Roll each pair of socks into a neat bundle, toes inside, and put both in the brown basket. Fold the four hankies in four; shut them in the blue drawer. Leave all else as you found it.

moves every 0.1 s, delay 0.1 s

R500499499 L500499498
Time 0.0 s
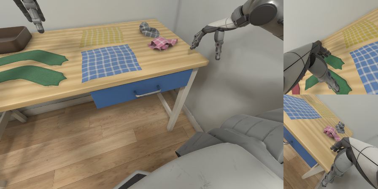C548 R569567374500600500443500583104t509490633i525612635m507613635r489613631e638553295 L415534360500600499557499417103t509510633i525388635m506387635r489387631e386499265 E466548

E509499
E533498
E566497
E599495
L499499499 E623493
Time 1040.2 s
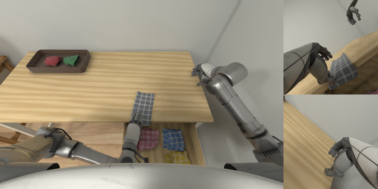C556 R578632366498599516486483598051t513517634i525584635m507584635r489584632e618620260 L495661312511578562486563423065t512488634i525408635m506406635r489407631e402627279 E500556

L503486514487500502500t500503500i500499500m500501500e500492512
L503489515487500502500e501492514
L502493516487500502500e502493515
L502495518488500502500e502492515
L502497519488500503500e503491515
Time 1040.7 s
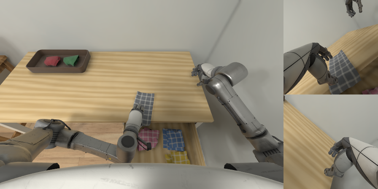C556 R578632366498599516486483598051t513517634i525584635m507584635r489584632e618620260 L497657320507591540484541410067t512491634i525407635m506407635r489407632e402623286 E500556

L503499520488500503500e504490516
L503500521487500502500e504490517
L503500522487500502500e504489518
L503501522488500502500e505489518
L503507521488500502500e506490517
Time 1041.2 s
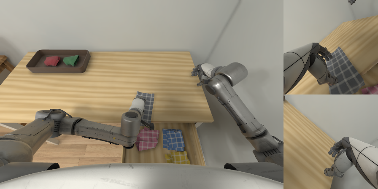C556 R578633366498599516486483598051t513517634i525584635m507584635r489584632e618621260 L499658331503599517483517403067t512491634i525407635m506407635r489407632e404618295 E500556

L502512521488500502500e506491515
L501511517491500501500e505493510
L501508511495500500500e503495506
L500504504498500500500
hold
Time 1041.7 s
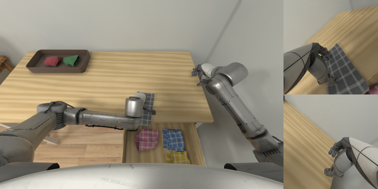C556 R578632366498599516486483598051t513517634i525584635m507584635r489584632e618620259 L500664338500600502483502402067t512491634i525407635m506407635r489407632e406615300 E500556

L499499499
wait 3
L499500499
L499501499
hold
hold
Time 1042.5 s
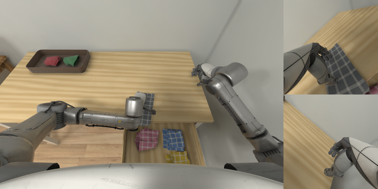C556 R578632366498599516486483598051t513517634i525584635m507584635r489584632e618621260 L500664338500600502483502402067t512491634i525407635m506407635r489407632e406615300 E500556

hold
L499501499
L499504499
L499506499
L498508499
L498509499500499500500
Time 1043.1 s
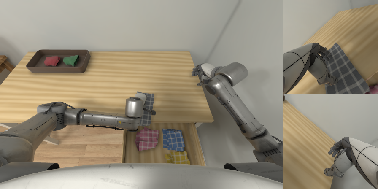C556 R578632366498599516486483598051t513517634i525584635m507584635r489584632e618621260 L500666338500600502483502402067t512491634i525407635m506407635r489407632e406616299 E500556

L499509499
L499507500
L499505500
L499502499
hold
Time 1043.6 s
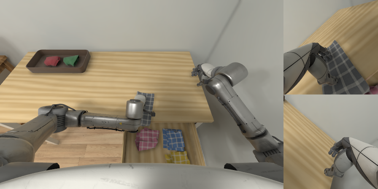C556 R578633366498599516486483598051t513517634i525584635m507584635r489584632e618621260 L499671338500600502483502401067t512491634i525407635m506407635r489407632e407617298 E500556

hold
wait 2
L499501499
L499502499
L499502499
L499502499
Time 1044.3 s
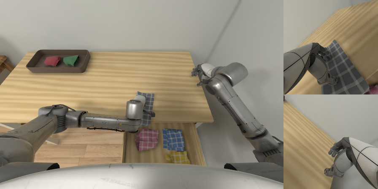C556 R578633366498599516486483598051t513517634i525584635m507584635r489584632e618621260 L499671338500600502483502401067t512491634i525407635m506407635r489407632e407618297 E500556

L499502499
L499502499
hold
L499502499500500500500
hold
L499502499500500500500t500499500
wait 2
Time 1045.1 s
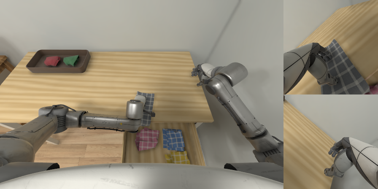C556 R578633366498599516486483598051t513517634i525584635m507584635r489584632e618621260 L499672338500600501483501401068t512491634i525407635m506407635r489407632e407618298 E500556

Lt501496500i500504500m500503500r500503500
Lt501494500i500505500m500505500r500505500
Li500505500
Li500505500m500505500r500505500
Lt501494500i500505500m500505500r500505500
Li500505500r500505500
Li500505500m500505500r500505500
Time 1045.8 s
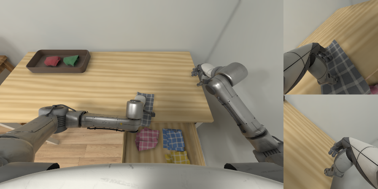C556 R578633366498599516486483598051t513517634i525584635m507584635r489584632e618621260 L499672338500600501483501401057t512488634i525414635m506414635r489415632e407618298 E500556

Lt501495500i500505500m500504500r500505500
Li500505500m500504500r500505500
Lt501495500i500505500m500504500r500506500
Lt501495500i500505500m500504500r500506500
Lt501495500i500505500m500504500r500506500
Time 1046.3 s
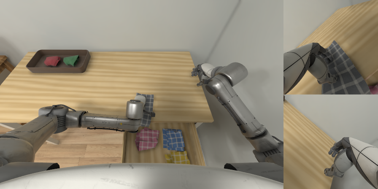C556 R578632366498599516486483598051t513517634i525584635m507584635r489584632e618621260 L499672338500600501483501401048t513485634i525420635m506421635r489423632e407618297 E500556

Lt501495500i500505500m500504500r500506500
Lt501495500i500505500m500504500r500506500
Lt501495500i500505500m500504500r500506500
Lt501495500i500505500m500504500r500506500
Lt501495500i500506500m500504500r500506500
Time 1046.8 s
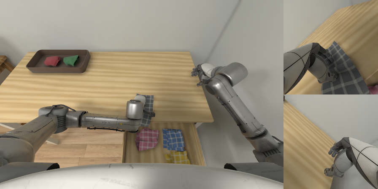C556 R578632366498599516486483598051t513517634i525584635m507584635r489584632e618621260 L499672339500600501483501401037t514480634i525426636m506427635r489432632e407618297 E500556

Lt501495501i500506500m500504501r500506500
Lt501495500i500506499m500504500r500506500
L499502498t501494500i500506500m500505500r500506500
L499502499t501493500i500505500m500505500r500506500
Li500504500m500505500r500506500
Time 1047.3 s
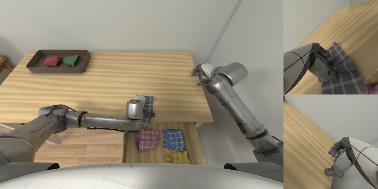C556 R578632366498599516486483598051t513517634i525584635m507584635r489584632e618621260 L499672338500600501483501401025t514476634i525434636m506433635r489442632e407618298 E500556

Lt501493500i500506500m500505500r500506499
Lt501492500i500505500m500505500
Lt501492500i500506500m500505500
Lt501492500i500506500m500505500r500501500
Lt502491500i500506500m500505500
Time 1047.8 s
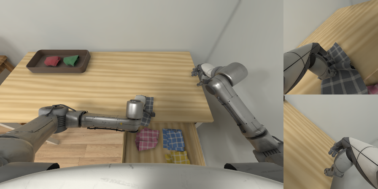C556 R578632366498599516486483598051t513517634i525584635m507584635r489584632e618621260 L499671338500600501483501401012t515469635i525442636m506441636r489448631e407618298 E500556

Lt502490499i500507499m500505500
Lt502489499m500505500
L499502500t502489499m500505500
Lt501492498i499501500m500502499
Lt502485496i498505498m500504498
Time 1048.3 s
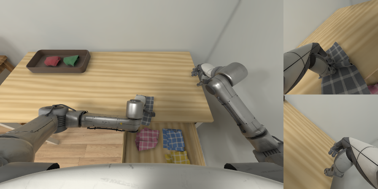C556 R578632366498599516486483598051t513517634i525584635m507584635r489584632e618621260 L500671338500600501483501401001t516464636i526447635m506446637r489449631e407617298 E500556

Lt503480494i497509497m500506497
Lt503478493i497509496m500507497
Lt503478493
Lt503478493
Lt503479493i498510496
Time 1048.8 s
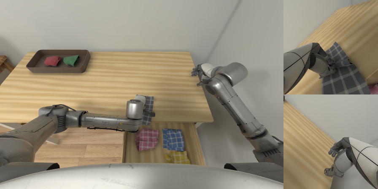C556 R578632366498599516486483598051t513517634i525584635m507584635r489584632e618621260 L499671338500600501483501401000t516463636i525447635m508446636r489449631e407618298 E500556

Lt503479493
Lt503479493
L499503499t503479493
Lt503479493
Lt503479493
L499502499t503479493
Lt503479493
Lt503479493
Lt503479493
L499503499t503479493
Lt503479493
Lt503479493
L499502499t503479493
Lt503479493
Lt503479493
Lt503479493
L499503499t503479493
Lt503479493
Lt503479493
L499502499t503479493
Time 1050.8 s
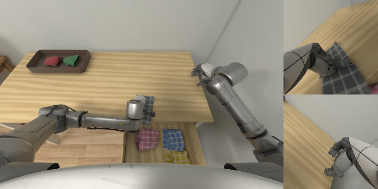C556 R578632366498599516486483598051t513517634i525584635m507584635r489584632e618621260 L499671338500600501483501401000t516463636i526447635m508446636r489449631e407618298 E500556

Lt503479493
Lt503479493
L499503499t503479493
Lt503479493
Lt503479493
Lt503479493
Lt503479493
Lt503479493
L499499499t503479493
Lt503479493
L499498500t503479493
L499495499t503479493
L499493499t502479493
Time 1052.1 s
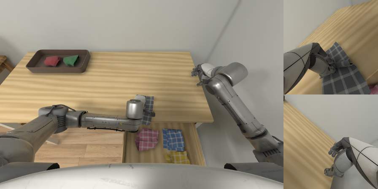C556 R578632366498599516486483598051t513517634i525584635m507584635r489584632e618620260 L499670338500600501483501401000t516462636i526447635m508446637r489449631e407617297 E500556

L499492499t502479493
L499491499t502479493
L499491499t502479493
L500492499t502479493
L500492499t502479493
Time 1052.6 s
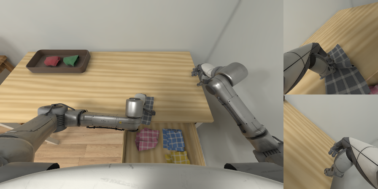C556 R578632366498599516486483598051t513517634i525584635m507584635r489584632e618621260 L499666338500600501483501401000t516462636i526447635m508446637r489449631e407617298 E500556

L499492499t502479493
L499492499t502479493
L499492499500501500500t502479493
L499492499t502479493e499495505
L499492499t502479493e499495505
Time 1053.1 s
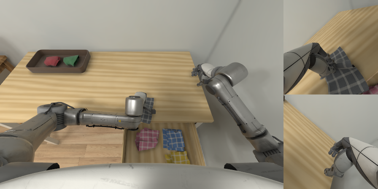C556 R578632366498599516486483598051t513517634i525584635m507584635r489584632e618621260 L499662338500600501482501402000t516462636i526447635m508446637r489449631e406615300 E500556

L499492499t502479493e500496504
L499492499t502479493
L500494499t502479493
L500496499t502479493
Lt502479493
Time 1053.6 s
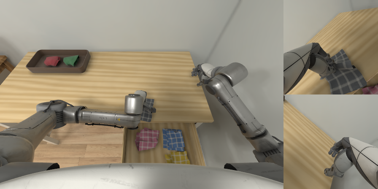C556 R578633366498599516486483598051t513517634i525584635m507584635r489584632e618621260 L499659338500600501482501402000t516462636i526447635m508446637r489449631e406614301 E500556

Lt502479493
Lt502479493
Lt502479493
L499498499t502479493
L499496499t502479493
L499493499t502479493
L499490499501500500500t502479493
L499488499t502479493
